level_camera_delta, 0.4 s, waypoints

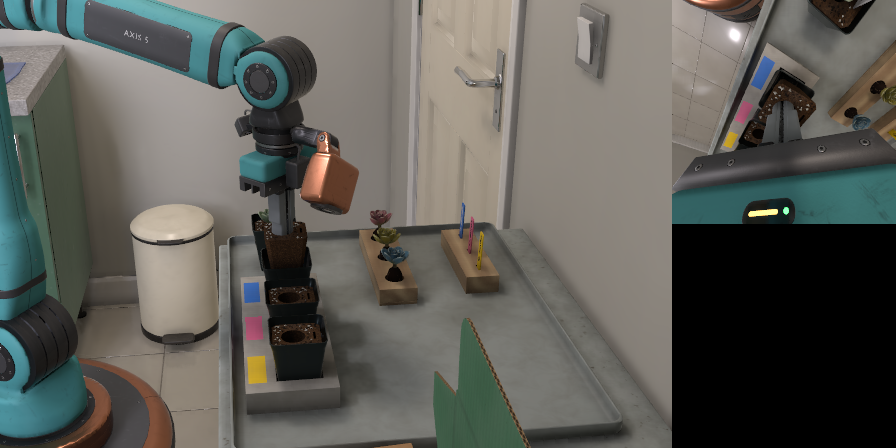R -78 523 1149, 0 100 0, 63 0 77, 3. Camera 651, 0 41 91, 100 1 0

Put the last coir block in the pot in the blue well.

R500549500500500500505
